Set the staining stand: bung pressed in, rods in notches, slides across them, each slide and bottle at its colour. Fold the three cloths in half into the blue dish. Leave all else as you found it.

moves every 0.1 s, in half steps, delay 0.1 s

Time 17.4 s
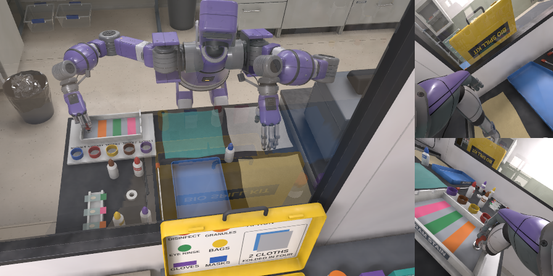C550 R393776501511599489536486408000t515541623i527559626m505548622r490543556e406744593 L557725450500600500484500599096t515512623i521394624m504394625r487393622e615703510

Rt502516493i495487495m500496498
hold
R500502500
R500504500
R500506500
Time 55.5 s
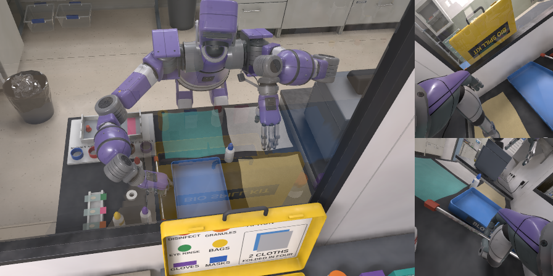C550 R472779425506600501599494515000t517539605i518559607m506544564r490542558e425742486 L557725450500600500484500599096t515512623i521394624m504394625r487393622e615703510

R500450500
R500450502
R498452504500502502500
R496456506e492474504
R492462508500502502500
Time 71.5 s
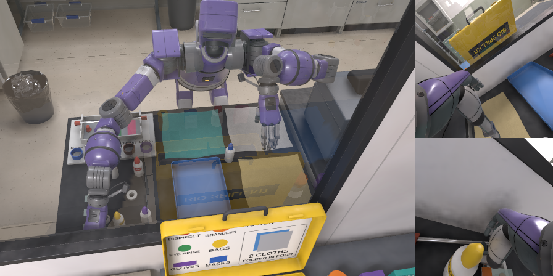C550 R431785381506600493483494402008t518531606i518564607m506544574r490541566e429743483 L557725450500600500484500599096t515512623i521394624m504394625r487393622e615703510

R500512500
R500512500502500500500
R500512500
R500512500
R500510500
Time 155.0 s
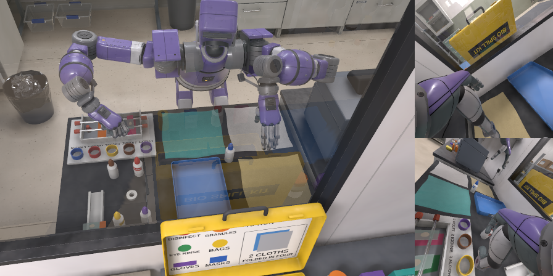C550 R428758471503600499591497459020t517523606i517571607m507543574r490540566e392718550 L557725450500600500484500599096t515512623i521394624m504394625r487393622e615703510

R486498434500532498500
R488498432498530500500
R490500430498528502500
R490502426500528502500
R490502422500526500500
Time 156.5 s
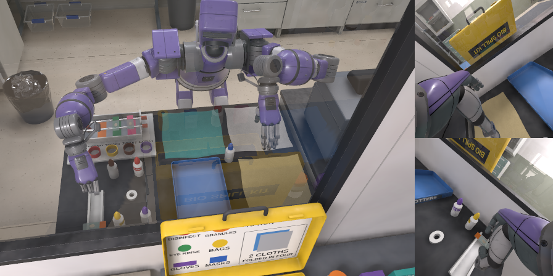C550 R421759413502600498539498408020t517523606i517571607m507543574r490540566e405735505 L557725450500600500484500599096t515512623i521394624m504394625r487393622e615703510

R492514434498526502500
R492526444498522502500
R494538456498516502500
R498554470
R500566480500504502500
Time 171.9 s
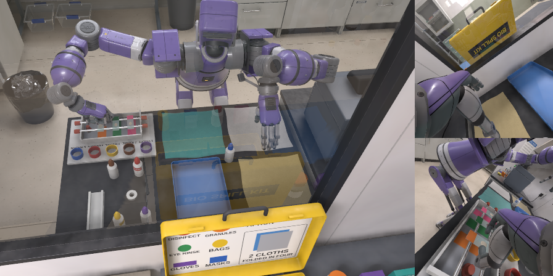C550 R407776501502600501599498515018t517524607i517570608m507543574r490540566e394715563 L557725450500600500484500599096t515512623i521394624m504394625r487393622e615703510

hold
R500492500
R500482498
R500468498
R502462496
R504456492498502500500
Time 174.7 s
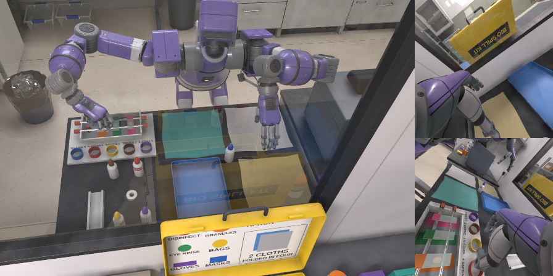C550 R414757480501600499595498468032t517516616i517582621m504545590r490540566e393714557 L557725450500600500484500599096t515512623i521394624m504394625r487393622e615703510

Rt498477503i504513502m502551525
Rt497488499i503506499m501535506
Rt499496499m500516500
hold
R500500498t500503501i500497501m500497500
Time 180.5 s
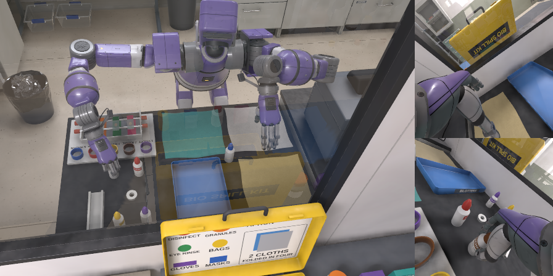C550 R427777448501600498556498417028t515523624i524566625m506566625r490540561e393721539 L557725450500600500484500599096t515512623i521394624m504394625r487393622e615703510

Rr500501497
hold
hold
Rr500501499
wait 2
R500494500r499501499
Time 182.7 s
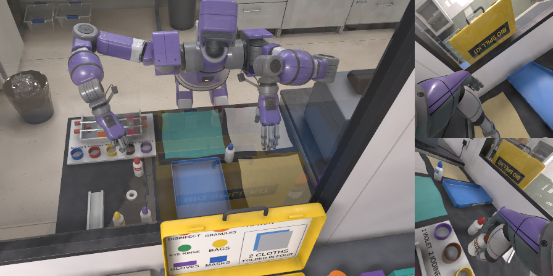C550 R434763466501600498565498424028t515523624i524566625m506566625r489543556e394712553 L557725450500600500484500599096t515512623i521394624m504394625r487393622e615703510

R518500546500492498500
R516502540500492498500
R512508526502494500500
R506514516
R502518506
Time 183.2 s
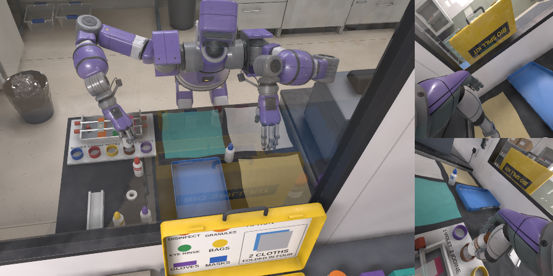C550 R438764475502600498569497428028t515523624i524566625m506566625r489543556e395709561 L557725450500600500484500599096t515512623i521394624m504394625r487393622e615703510

R500516502
hold
hold
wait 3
R500502498
R500504498
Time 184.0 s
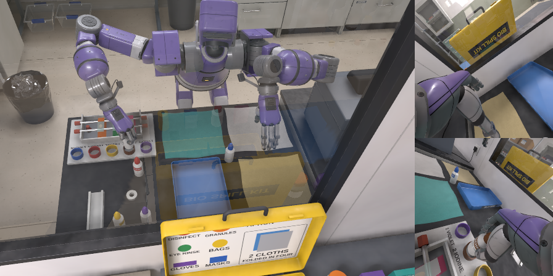C550 R438766476502600498569497428028t515523624i524566625m506566625r489543556e395709562 L557725450500600500484500599096t515512623i521394624m504394625r487393622e615703510

R502506496502500502500
R502508496504500502500
R500510496
R500512498
R500512500
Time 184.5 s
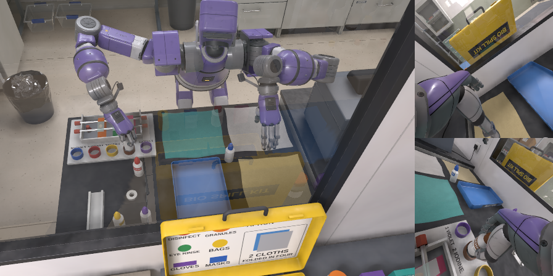C550 R438768475501600500569499428028t515523624i524566625m506566625r489543556e395709559 L557725450500600500484500599096t515512623i521394624m504394625r487393622e615703510

R502512500
R500512500
R500512500
R500512500
R500510500
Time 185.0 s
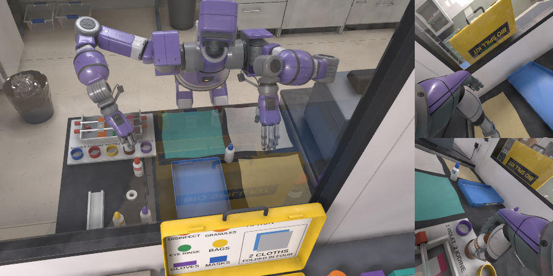C550 R438771475501600500569499428028t515523624i524566625m506566625r489543556e395709559 L557725450500600500484500599096t515512623i521394624m504394625r487393622e615703510

R500508500
R500506500
hold
hold
hold
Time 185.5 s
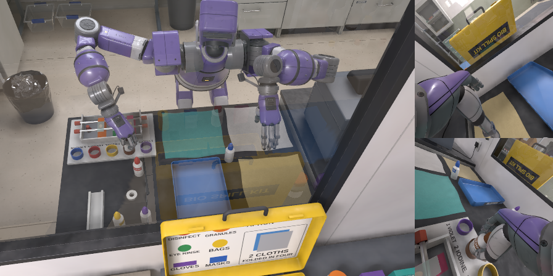C550 R438773475501600500569499428029t515522624i524566625m506566625r489543556e395709558 L557725450500600500484500599096t515512623i521394624m504394625r487393622e615703510

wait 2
Rt501508499i500496499m500496499
Rt500502500i500499500m500499500
Rt500499500i500501500m500501500
Rt500499500i500501500m500502500
Rt500498500i500502500m500502500
Rt500498500i500503500m500502500
Rt500494500i500509500m500508500r500499502
Rt500492500i500511500m500512500r501498506
Rt500495500r501497507
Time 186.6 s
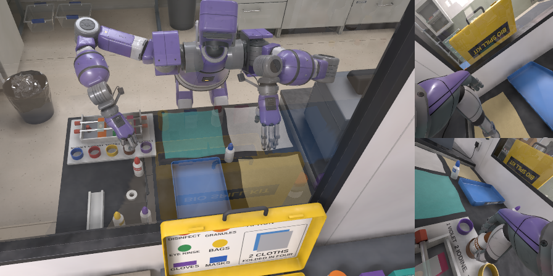C550 R438773475501600500569499428038t515518624i524572626m506571626r489543556e395709558 L557725450500600500484500599096t515512623i521394624m504394625r487393622e615703510

Rr500499506
Rr500500504
hold
Rr500500502
hold
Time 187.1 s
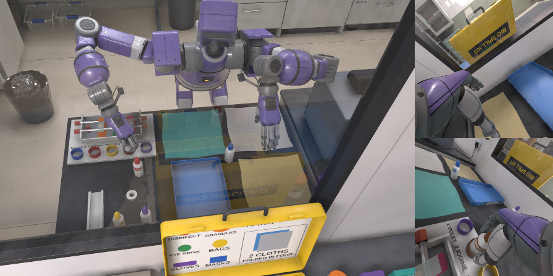C550 R438773475501600500569499428052t515513624i524580625m506581626r490540566e395709558 L557725450500600500484500599096t515512623i521394624m504394625r487393622e615703510

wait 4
R500494500t500498500i499503500m500502500
R500486500
R500476500
R500470500
R500460500
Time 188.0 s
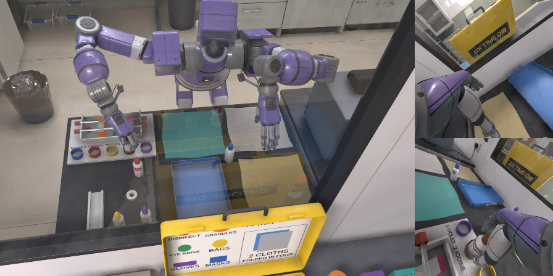C550 R438770475501600500569499428056t515512624i523582625m506582626r490540566e395709559 L557725450500600500484500599096t515512623i521394624m504394625r487393622e615703510

R500454500
R500444500
R502442496
R508452484500502500500
R516468472
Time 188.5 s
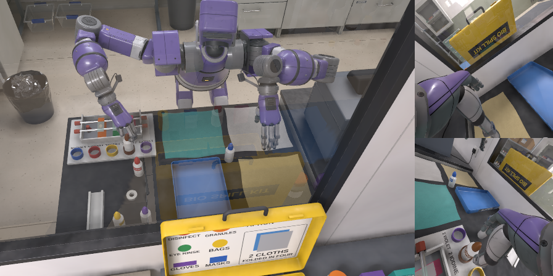C550 R438757475501600500569499428056t515512624i523582625m506583626r490540566e395708560 L557725450500600500484500599096t515512623i521394624m504394625r487393622e615703510

R522486456500504500500
R526498446500506500500
R530504440498506498500
R530504440498506498500
R528504444498506500500
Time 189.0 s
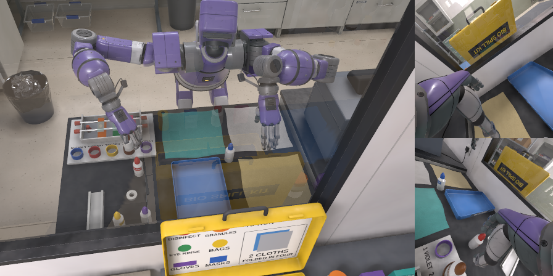C550 R445754462502600500566499425056t515512624i523582625m506583626r490540566e393713546 L557725450500600500484500599096t515512623i521394624m504394625r487393622e615703510

R526508448498506500500
R520522458
R514538472498502500500
R508552486
R504560496
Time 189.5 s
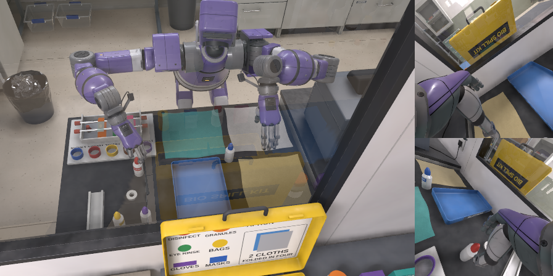C550 R450760451502600499563498423056t515512624i523583625m506583626r490540566e394726531 L557725450500600500484500599096t515512623i521394624m504394625r487393622e615703510

R500558500
R500552500
R500546500
R500536500
R500526500
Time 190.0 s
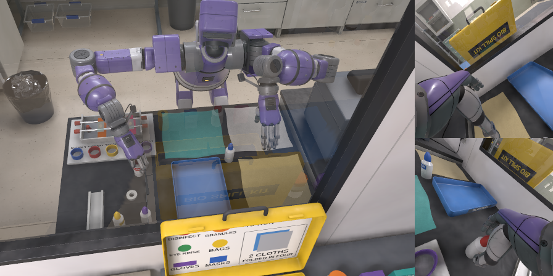C550 R450774451502600499563498423056t515512624i523583625m506583626r490540566e394726532 L557725450500600500484500599096t515512623i521394624m504394625r487393622e615703510

R500518502
R500510500
hold
R500500500
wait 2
Rt500505500i500495500m500495500
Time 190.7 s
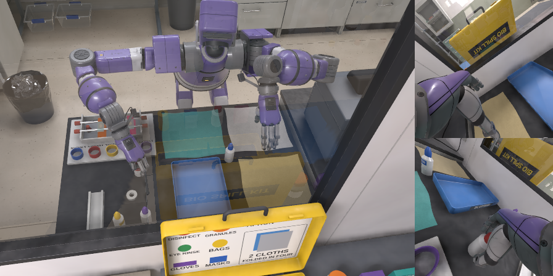C550 R450777451502600499563498423056t515512624i523583625m506583626r490540566e393726532 L557725450500600500484500599096t515512623i521394624m504394625r487393622e615703510

hold
Rt500505500i500495500m500495500
Rt500504500i500495500m500494500
Rt500504500i500495500m500494500
Rt500504500i500495500m500494500
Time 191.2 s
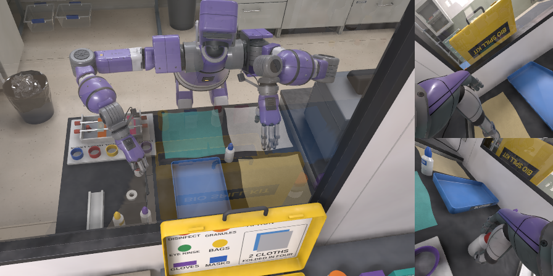C550 R450777451502600499563498423042t515518624i523575626m506575626r490540566e393726532 L557725450500600500484500599096t515512623i521394624m504394625r487393622e615703510

Rt500504500i500495500m500494500
Rt500504500i500495500m500494500
Rt500504500i500495500m500494500
Rt500499500i500495500m500499500
Ri500495500
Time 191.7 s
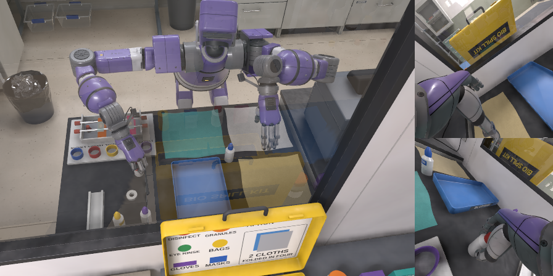C550 R450777451502600499563498423031t515521625i523567626m506567626r490540566e393726532 L557725450500600500484500599096t515512623i521394624m504394625r487393622e615703510

Rt500503500i500499500m500498499
Rt500509498i500498499m500495498r500500499
Rt501512498i500497499m500494498r500500497
hold
Ri499496499r500500497
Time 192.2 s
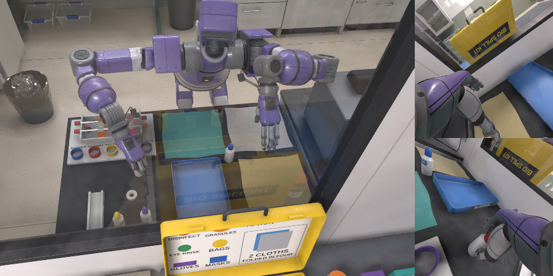C550 R450777451502600499563498423029t515522624i524566626m506567625r490540564e393726532 L557725450500600500484500599096t515512623i521394624m504394625r487393622e615703510

Rr500500497
hold
Ri500495499r500500497
Rt501511498m500494498
Rr500501497
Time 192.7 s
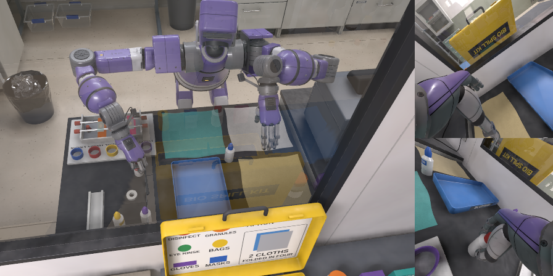C550 R450777451502600499563498423029t515522624i524566626m507566625r490540560e393726532 L557725450500600500484500599096t515512623i521394624m504394625r487393622e615703510

hold
Rr500501498
Rr500501498
Rt501512498
R500496500m499493498r500501499
R500492500i499495498
R500484500t501512497i499494498
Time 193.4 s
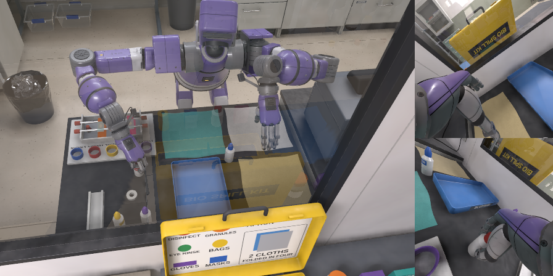C550 R450777451502600499563498423028t516523625i524566626m507566625r490542556e393726532 L557725450500600500484500599096t515512623i521394624m504394625r487393622e615703510

R500478500t501513497
R500470500
R500464500
R496460500
R490460500
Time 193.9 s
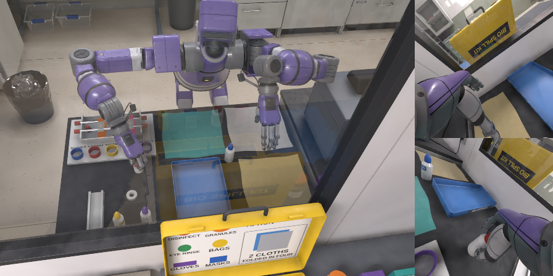C550 R450770451502600498563498423028t516523624i524565625m506566626r490543556e394726532 L557725450500600500484500599096t515512623i521394624m504394625r487393622e615703510

R480466500500502500500
R468476500500506500500
R458486500500508500500
R450494500500508500500e498474528
R446498500500508500500e498476530
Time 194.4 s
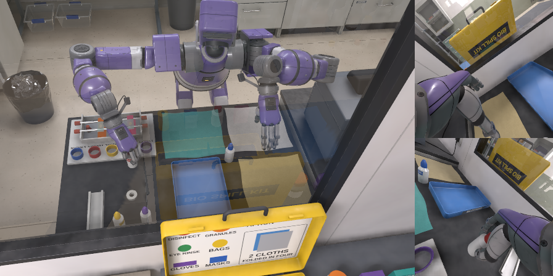C550 R444763451502600498561498421028t516523624i524565625m506566626r490543556e393721535 L557725450500600500484500599096t515512623i521394624m504394625r487393622e615703510

R446500502500508500500e500476526
R446500502500508502500e500478524
R444500502500508502500
R444500500500508500500
R446500500500508500500
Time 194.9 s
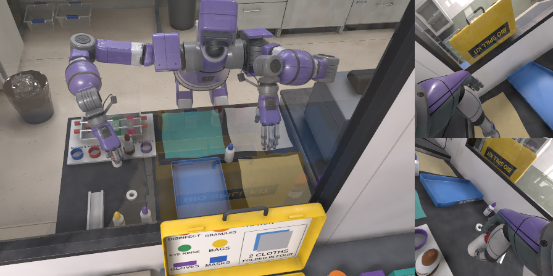C550 R430763451501600498555498416028t516523624i524565625m506566626r490543556e393715542 L557725450500600500484500599096t515512623i521394624m504394625r487393622e615703510

R448500502498508500500
R446500506500508500500t500513498
R450498512500508500500
R460500520500508502500
R468500532500508502500
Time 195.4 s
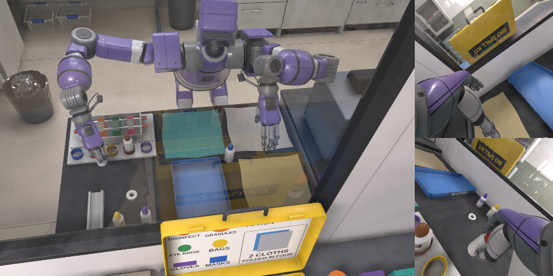C550 R416763452502600498549497413028t516522625i524565625m506566626r490543556e393712547 L557725450500600500484500599096t515512623i521394624m504394625r487393622e615703510

R472500544500506500500
R476500550500506500500
R478500550500506500500
R480500546500506500500
R482500540502506500500
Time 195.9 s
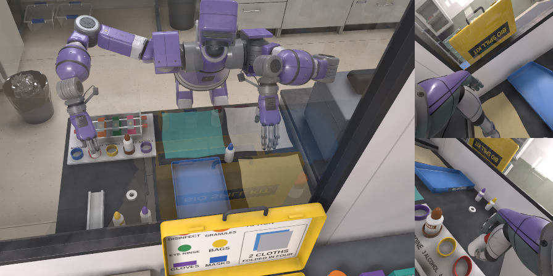C550 R409763463501600497543497410028t516523625i524565625m506566626r490543556e395706558 L557725450500600500484500599096t515512623i521394624m504394625r487393622e615703510

R486504530
R492512518500502500500
R494516510
R498516504
R500510500
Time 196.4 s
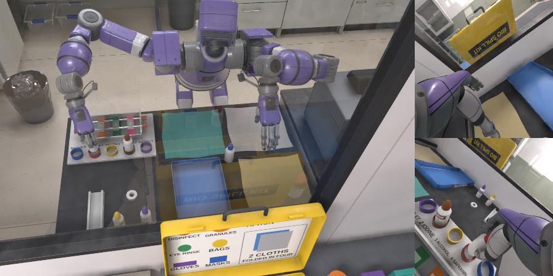C550 R406765470501600497540497409028t516523625i524565625m506566626r490543556e397705565 L557725450500600500484500599096t515512623i521394624m504394625r487393622e615703510

hold
R500502500
hold
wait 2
R500502500
R502504500502500500500
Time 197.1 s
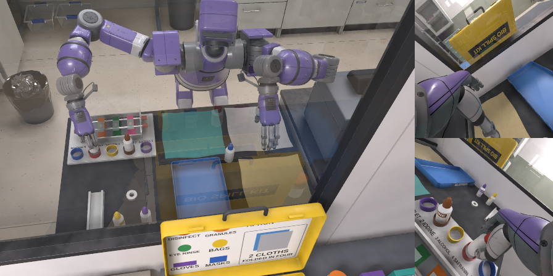C550 R406766470501600497540497409028t516523625i524565625m506566626r490543556e397705565 L557725450500600500484500599096t515512623i521394624m504394625r487393622e615703510

R502506500502500502500
R502508500502500502500
R502510500502500502500
R502512500
R500512500
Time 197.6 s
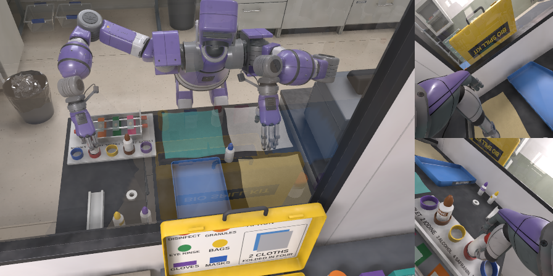C550 R406769470499600499541499409028t516523625i524565625m506566626r490543556e397705564 L557725450500600500484500599096t515512623i521394624m504394625r487393622e615703510

R500512500
R500510500
R500512500
R500512500
R500510500
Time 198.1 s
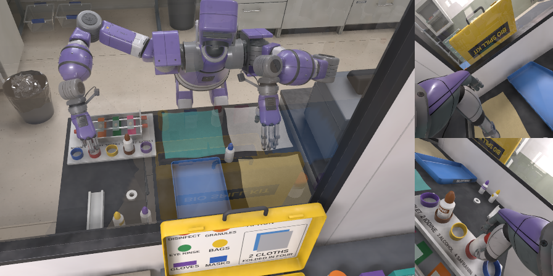C550 R406772470499600499541499409028t516523625i524565625m506566626r490543556e397705563 L557725450500600500484500599096t515512623i521394624m504394625r487393622e615703510

R500508500
R500506500t499513497i498495499m501493498
R500504500
hold
R500500500
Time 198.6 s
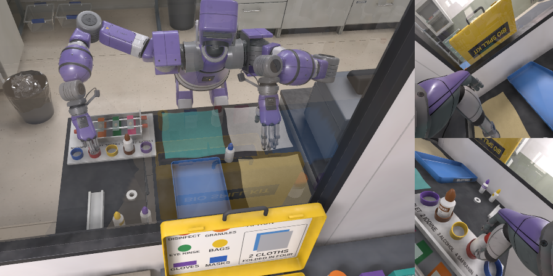C550 R406773470499600499540499409028t515523625i523566625m507566626r490543556e396706563 L557725450500600500484500599096t515512623i521394624m504394625r487393622e615703510

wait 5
Rt501508498i500497499m500496498
Rt500501500i500499500m500499500
Rt500499500i500501500m500501500
Rt500499500i500502500m500502500
Rt500499500i500503500m500502500
Rt500498500i500503500m500503500
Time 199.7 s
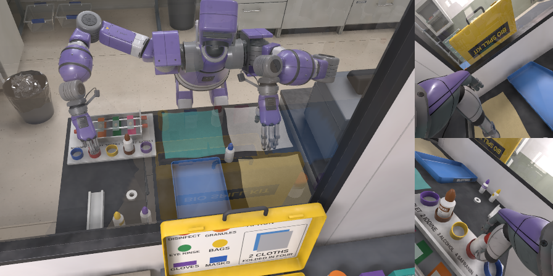C550 R406773470499600499541499409032t514520625i523567625m507568626r490543556e396706563 L557725450500600500484500599096t515512623i521394624m504394625r487393622e615703510

Rt500494500i500508500m500508500r500499503
Rt500491500i500511500m500512500r500498506
Rt501495500r500497507
Rm499504500r500499506
Rr500500504
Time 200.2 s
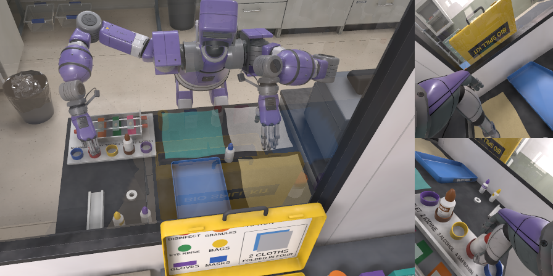C550 R406773470499600499541499409051t515513625i523579625m507580626r490540561e396706563 L557725450500600500484500599096t515512623i521394624m504394625r487393622e615703510

Rm499500499
Rr500500502
Rr500500501
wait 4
R500494500t500498500i500503500m500502500
R500486500
